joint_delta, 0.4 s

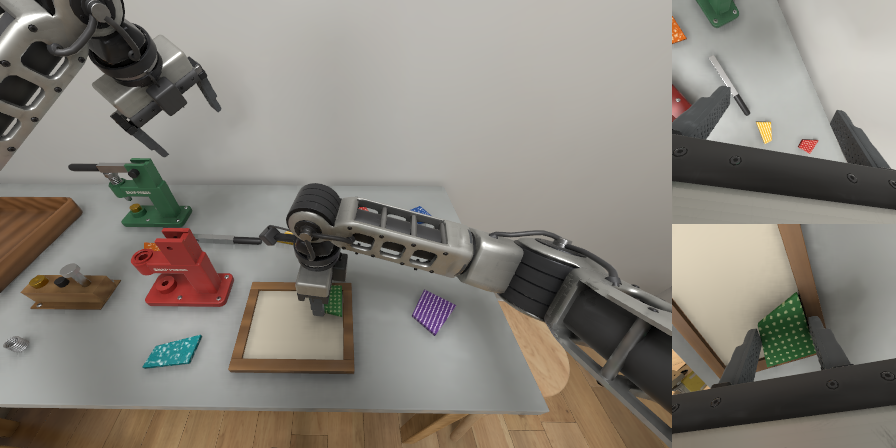R joints 60 6 -78 93 -120 100 -4, 370 47 46, 1 0 -100, 100 -8 1, 53. L joints 72 48 -43 101 -122 103 89, 540 287 289, 51 7 -86, 70 -61 37, 110. Torso joints 407. Base. Head 3 45. Camera 121 5 483, 71 4 -70, 6 -100 0

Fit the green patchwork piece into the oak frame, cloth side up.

R492501491494491488498490 B500500500
